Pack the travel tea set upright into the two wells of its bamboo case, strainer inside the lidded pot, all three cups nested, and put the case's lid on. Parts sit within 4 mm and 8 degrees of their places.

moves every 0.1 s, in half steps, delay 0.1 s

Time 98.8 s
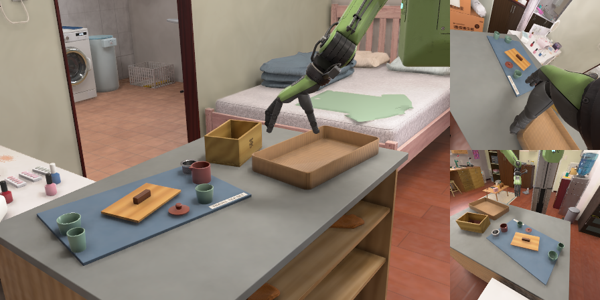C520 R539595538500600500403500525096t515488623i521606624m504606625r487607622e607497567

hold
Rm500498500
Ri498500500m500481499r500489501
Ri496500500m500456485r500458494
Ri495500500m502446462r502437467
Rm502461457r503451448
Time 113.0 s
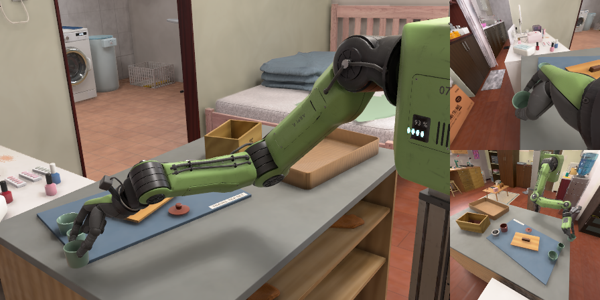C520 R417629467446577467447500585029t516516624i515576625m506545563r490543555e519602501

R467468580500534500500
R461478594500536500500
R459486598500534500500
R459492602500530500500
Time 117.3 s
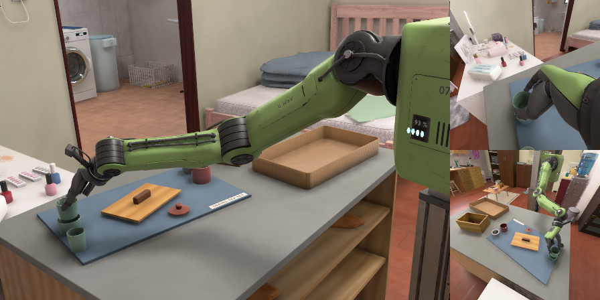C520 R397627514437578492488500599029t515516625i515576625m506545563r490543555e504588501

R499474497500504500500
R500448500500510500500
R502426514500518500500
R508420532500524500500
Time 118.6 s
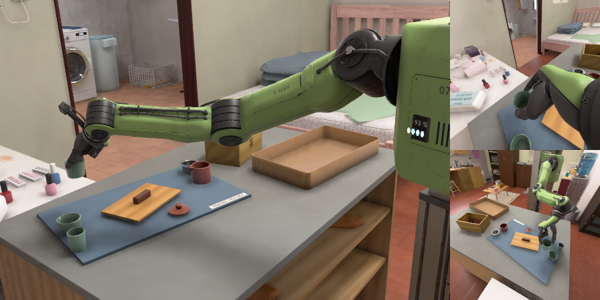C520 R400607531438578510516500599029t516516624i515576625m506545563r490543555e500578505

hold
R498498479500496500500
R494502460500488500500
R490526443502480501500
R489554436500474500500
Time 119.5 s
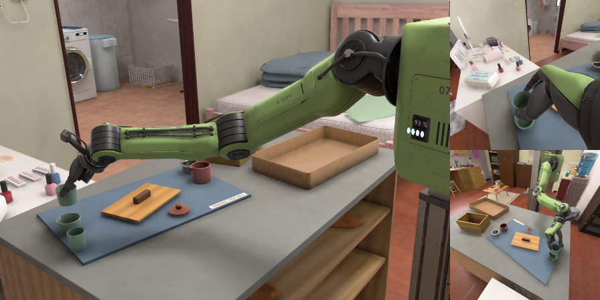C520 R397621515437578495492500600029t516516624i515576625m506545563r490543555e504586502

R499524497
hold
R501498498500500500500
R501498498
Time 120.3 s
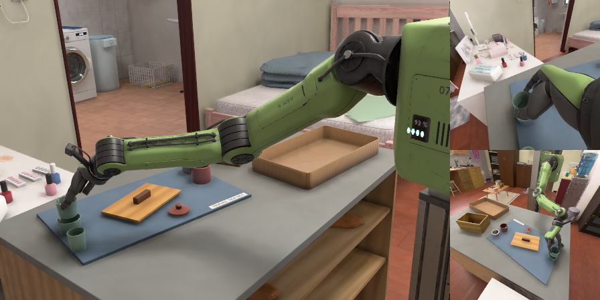C520 R397625514437577493488500599029t516516624i515576625m506545563r490543555e504588501

R506418531500524500500
R510432552500526500500
R515458566500526500500
R513480560500520500500
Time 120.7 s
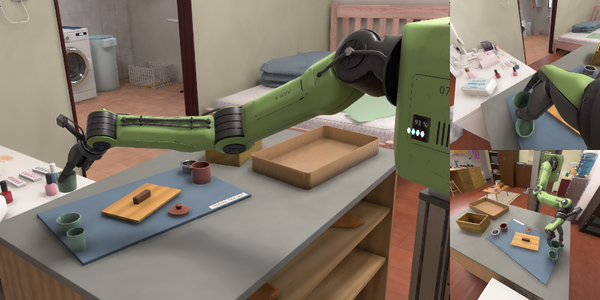C520 R398610521436577503504500600029t515516624i515576625m506545563r490543555e501582503

R509490543500514500500
R506496522
hold
hold
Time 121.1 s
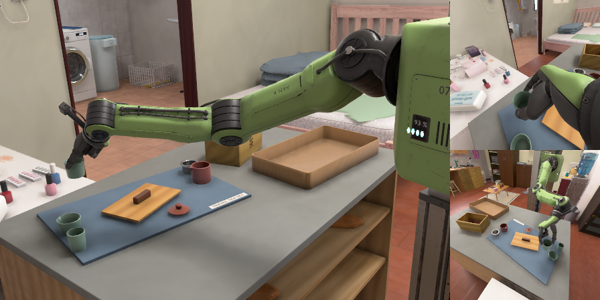C520 R400607531437577510515500599029t515516624i515576625m506545563r490543555e500578505

R502500501
hold
hold
R498498479500496500500
R494502460500488500500
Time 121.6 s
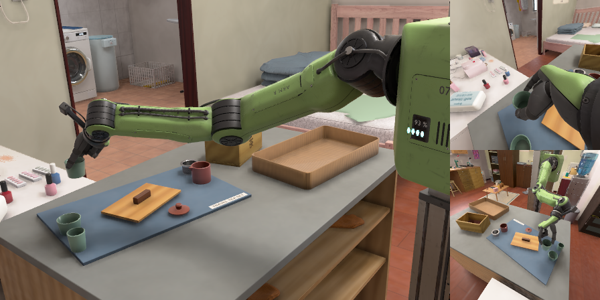C520 R400607531437577510515500599029t515516624i515576625m506545563r490543555e500578505

R490526443500480500500
R489554436500474500500
R489570445500472500500
R491572461500474500500
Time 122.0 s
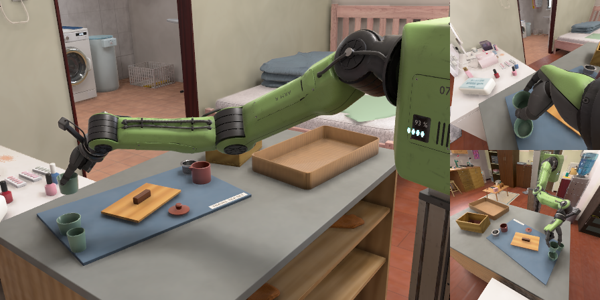C520 R398615518437577500499500600029t515516624i515576625m506545563r490543555e502583503

R494560478500482500500
R498544490500488500500
R499524497
hold
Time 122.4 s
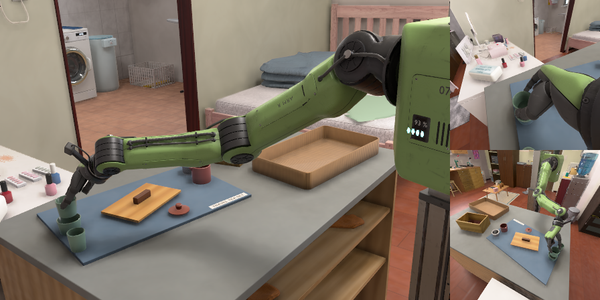C520 R397627514437578492487500599029t515516624i515576625m506545563r490543555e505588501

hold
R501498498
R501494498t502512498
R501476498500506500500
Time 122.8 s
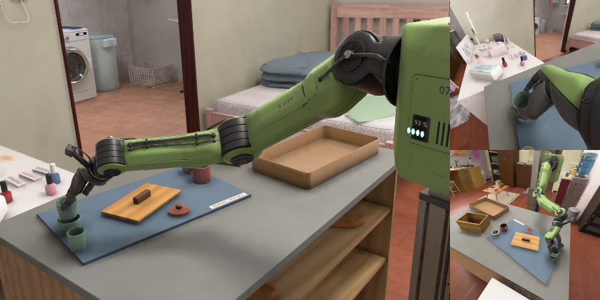C520 R397627514437578492487500599029t515516624i515576625m506545563r490543555e505588501

R501452503500510500500
R502430514500518500500
R506418531500524500500
R510432552500526500500
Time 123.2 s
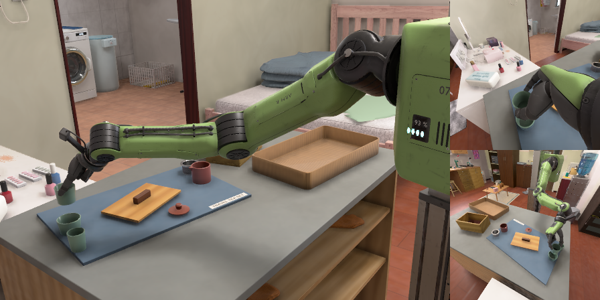C520 R397615516437577498497500600029t516516624i515576625m506545563r490543555e503585502

R513456565500526500500
R513478560500520500500
R511490544500514500500
R507498523
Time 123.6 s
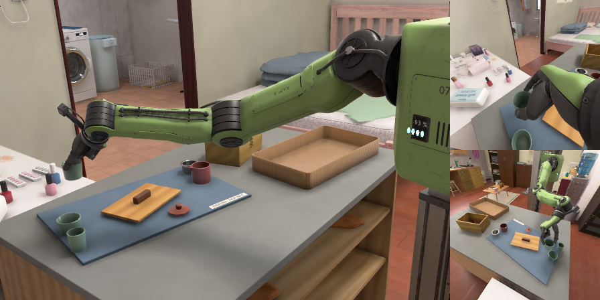C520 R400607529437577508514500599029t516516624i515576625m506545563r490543555e500579504

R503500508502502501500
R502500501
hold
R500498496500500500500
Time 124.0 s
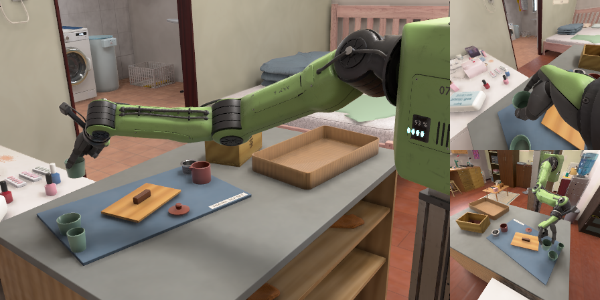C520 R400607531437577510515500599029t516516624i515576625m506545563r490543555e500578505

R495498481500496500500
R493502462500488500500
R490526443500480500500
R490554434500474500500
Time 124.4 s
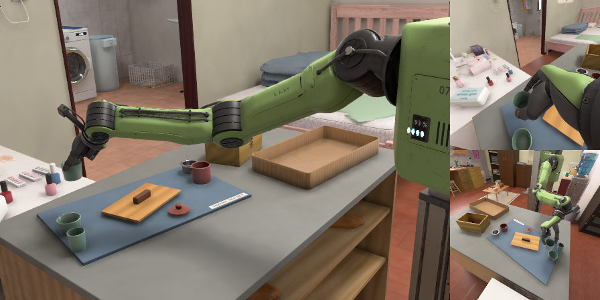C520 R399608526437577506509500600029t516516624i515576625m506545563r490543555e501579504

R489570445500472500500
R491572461500474500500t500512499
R495560481500482500500
R499544493500488500500
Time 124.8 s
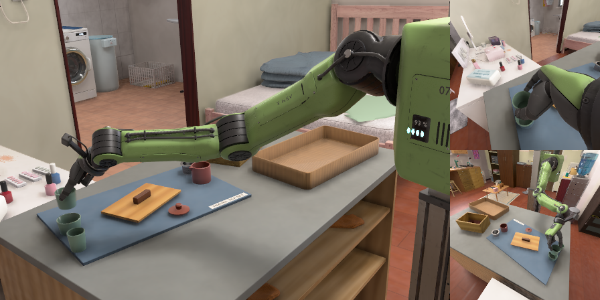C520 R397622515437578494490500600029t516516624i515576625m506545563r490543555e504586502

R499524497
hold
hold
hold
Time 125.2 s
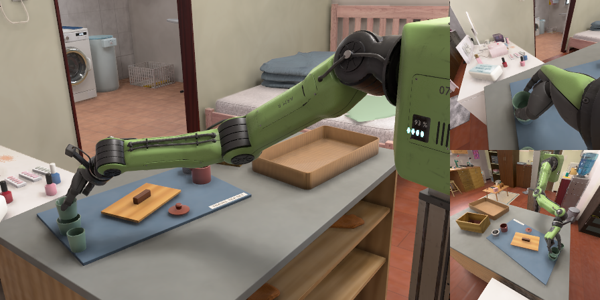C520 R397627514437578492487500599029t516516625i515576625m506545563r490543555e505588501

R501516498500496500500
R499532497500492500500
R500536500500492500500
R500528500500492500500
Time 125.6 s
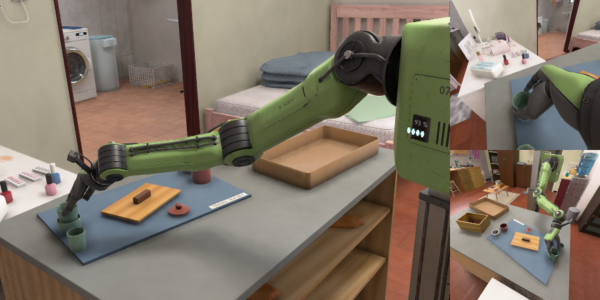C520 R397631514438578489483500599029t516516625i515576625m506545563r490543555e505589500

R502524501500494500500
R502518501500496500500
R500510500
hold
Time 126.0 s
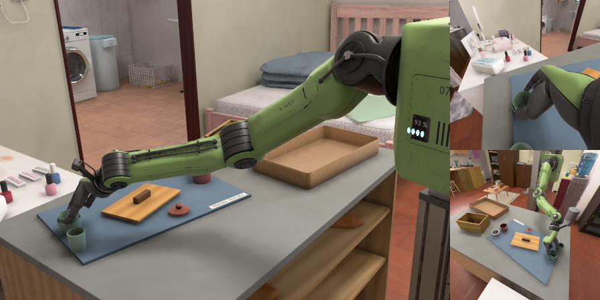C520 R397636514438578487479500598029t516516625i515576625m506545563r490543555e506591500

R501500498
hold
hold
Rt500509499i500491499
Rt500503500i500497500
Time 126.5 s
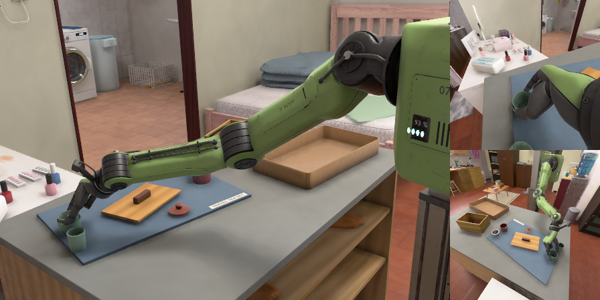C520 R397636514438578487479500598029t516516625i515576625m506545563r490543555e506591500

Rt500499500i500501500
Rt500498500i500502500
Rt500497500i500503500
Rt500496500i500504500
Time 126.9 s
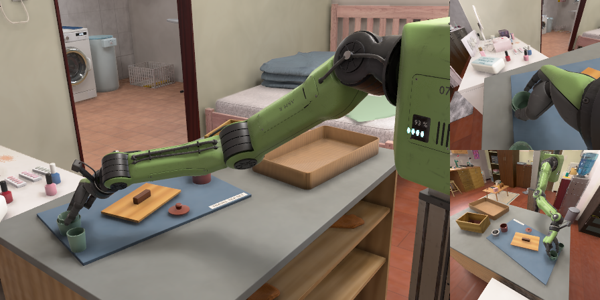C520 R397636514438578487479500598032t515514625i515578625m506545563r490543555e506591500

Rt500495500i500506500m500499505r500498504
Rm500499506r500497506
Rm500500506r500498508
Rm500500506
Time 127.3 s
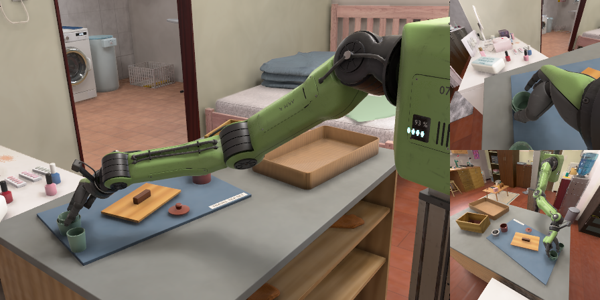C520 R397636514438578487479500598040t515509625i515584625m506544568r490541560e506591500

Rm500500505r500500504
hold
Rm500500502
Rr500500501
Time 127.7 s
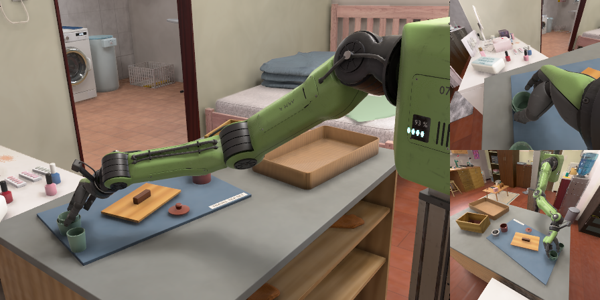C520 R397636514438578487479500598041t515508625i515584625m506544574r490540566e506591500

hold
R500496500
R502480496500504500500
R506462485500508500500
R522460459
R536468433500500500500
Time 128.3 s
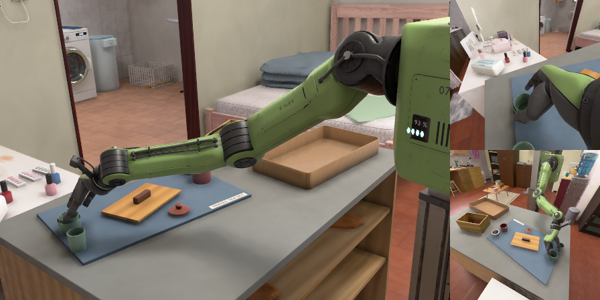C520 R397632513438578489482500598041t515508625i515584625m506544574r490540566e506590501

R543482423500492500500
R539500426500486500500
R529516443498486499500
R516522463498488499500
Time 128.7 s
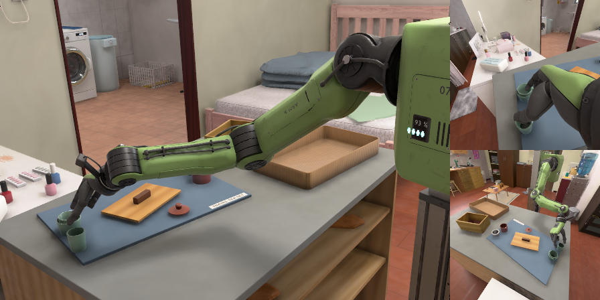C520 R406628498438577486477499597041t515509625i515584625m506544574r490540566e511594504

R508516482500492500500
R501506492
hold
hold
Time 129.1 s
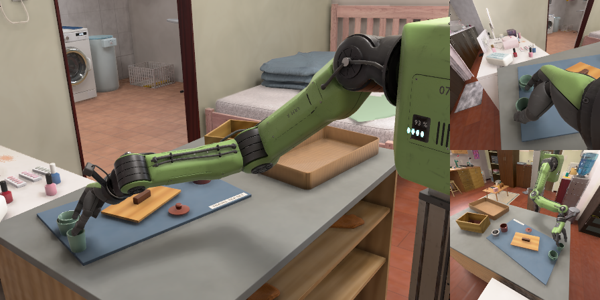C520 R408631493439577482471500596041t515509625i515584625m506544574r490540566e514596504

hold
hold
R500512500500496500500t500504500i500496500
R500522500500494500500
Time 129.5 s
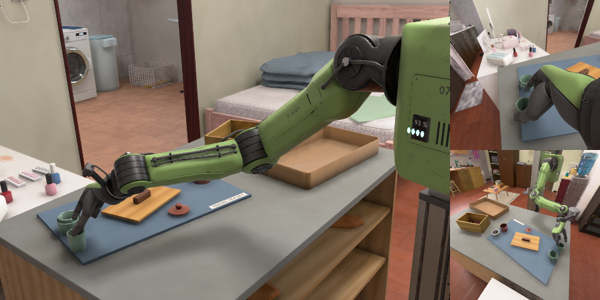C520 R408631492439577482471500596040t515509625i515584625m506544574r490540566e514596504

R500524500500494500500
R500520500500494500500t500502500i500497500
R501512498t500509499i501490499m500500498r500500498
Rt500501500i500497500m500499500r501500500
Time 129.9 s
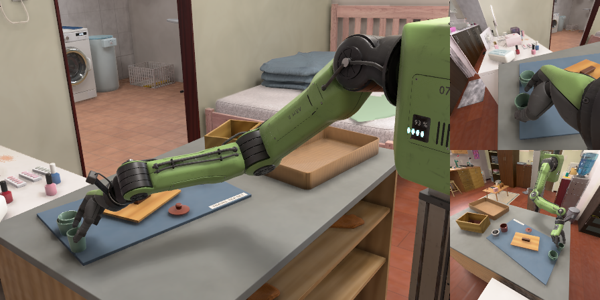C520 R408636492441578479467500594031t515515624i515577625m506544574r490540566e515597504

Ri500503500m500500501r500500501
Rm500500501r500500501
Rt500504500i500495500
Ri500495500
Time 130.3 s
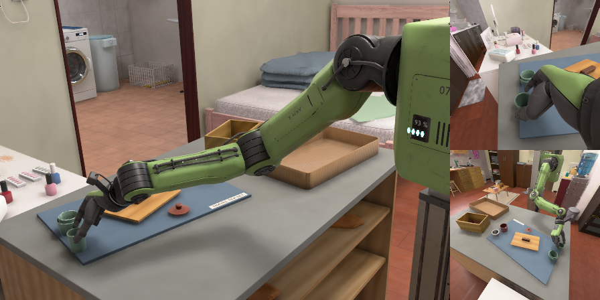C520 R408636492441578479467500594032t515514625i515579625m506543574r490540566e515597504

Rt500506500i500495500
Rt500505500i500495500
Rt500505500
Rt500502499i500497499
Rt500507499i501494499m500500498r500500498
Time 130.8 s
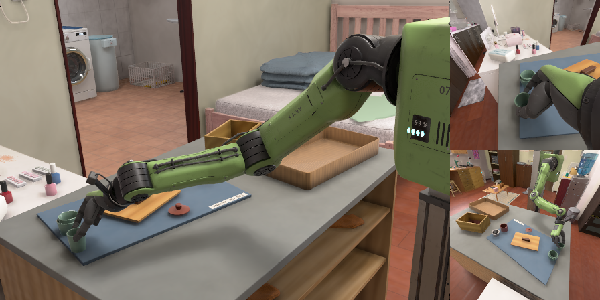C520 R408636492441578479467500594024t515520625i515573626m506543574r490540566e515597504

Rt500511498i501489498m500500497r500500497
Rt501511498m500500497r500500497
Rt501512498i501488498m500500497r500500497
Rm500500497r500500497
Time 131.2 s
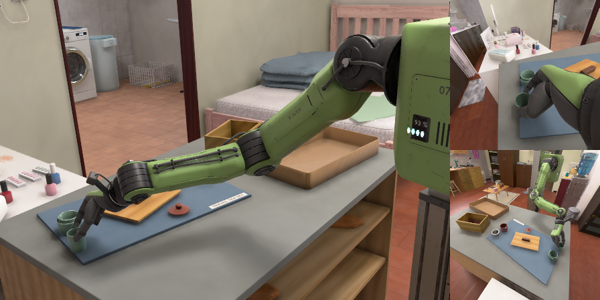C520 R408636492441578479467500594022t515521624i515572625m506543571r490540563e515597504

Rm500500497r500500497
Rm500500497r500500497
R500498500
R500486500500504500500m500500497r500501497
R499468502500510500500
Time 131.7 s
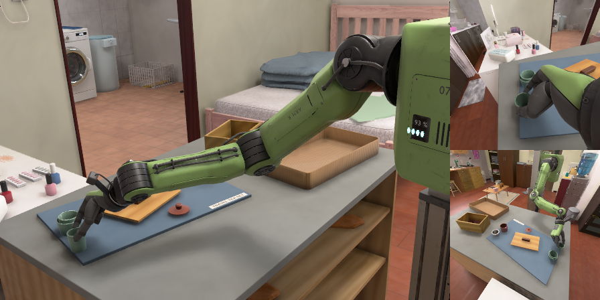C520 R408636492441578479467500594022t515521624i515572625m506544567r490541559e515597504

R492450514500516500500m500500497
R483442530500522500500m500501498r500501499
R471446551500524500500
R465456565500522500500
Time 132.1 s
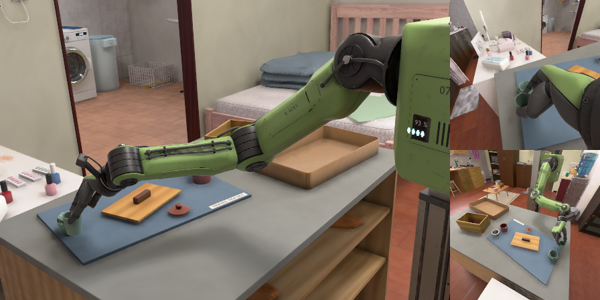C520 R405625497438577487480500598023t515521624i515572625m506544563r490542556e511594503

R465472570500516500500
R470488563500510500500
R481506544
R490518524499498502500
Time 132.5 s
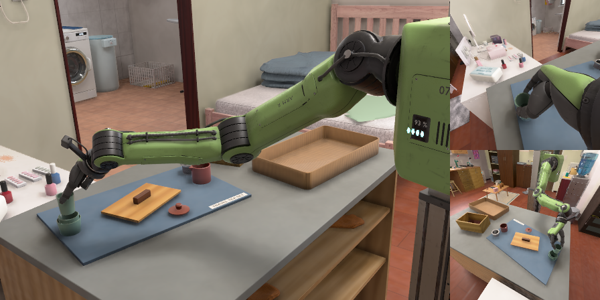C520 R398621512437578494491501600023t515521624i515572625m506545563r490542556e504588501

R498514510
hold
R502498501500500500500
hold
